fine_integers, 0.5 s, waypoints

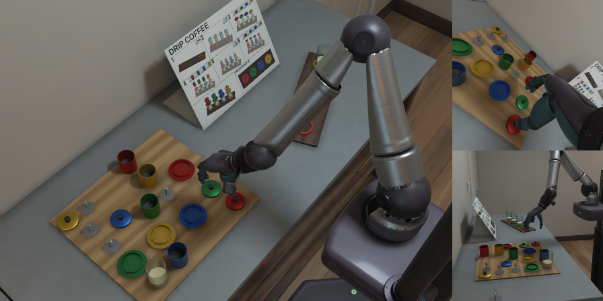R 479 151 1005, 0 0 -100, 99 15 0, 72, tips 15 3 124, 24 90 125, 6 90 125, -10 40 66, -21 39 59. Base. Camera -35 720 2180, 39 -46 -80, -76 -65 0
47917,15090,100518,20458,23813,-52,7157,1473,337,12444,2403,8997,12541,642,8990,12496,-981,4029,6576,-2102,3903,5936,0,0,0

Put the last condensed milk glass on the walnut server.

46435,36910,99255,15309,27450,-54,7124,1469,366,12446,2406,8977,12543,637,9053,12579,-986,4108,6503,-2072,3908,5943,-13,-8,1
